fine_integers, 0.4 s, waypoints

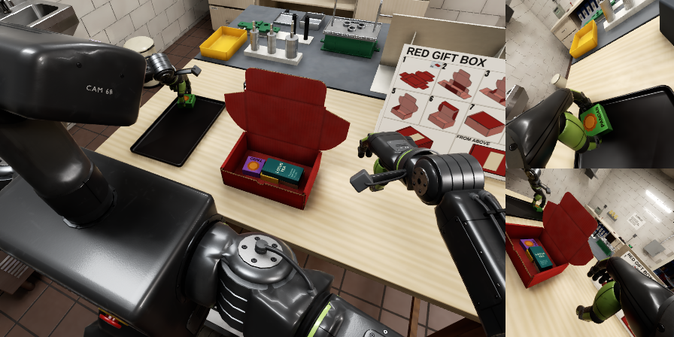R 372 -325 1064, 23 11 -97, 85 47 26, 61, tips 15 9 124, 21 85 125, 4 85 125, -13 85 121, -28 87 109. L 630 348 880, 0 2 -100, -92 -40 -1, 54, tips 14 -13 124, 24 -82 126, 7 -83 125, -10 -40 58, -22 -40 53. Base. Camera -70 -291 1549, 56 30 -77, 42 -91 -5
37167,-32456,106401,15167,25624,3235,6053,1484,908,12384,2091,8468,12546,443,8453,12542,-1274,8467,12136,-2788,8666,10948,63024,34793,88004,-26156,17141,137,5384,1396,-1325,12431,2411,-8163,12553,675,-8256,12507,-960,-4017,5819,-2170,-3999,5318,0,0,0

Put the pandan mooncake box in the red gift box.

37074,-32465,106433,15162,25614,3251,6049,1491,918,12386,2095,8451,12545,414,8522,12587,-1271,8485,12138,-2785,8664,10950,62024,34343,87113,-26184,17143,177,6670,1396,-625,12431,2311,-8763,12553,575,-8856,12507,-960,-3898,6176,-2078,-3780,5670,17,3,4
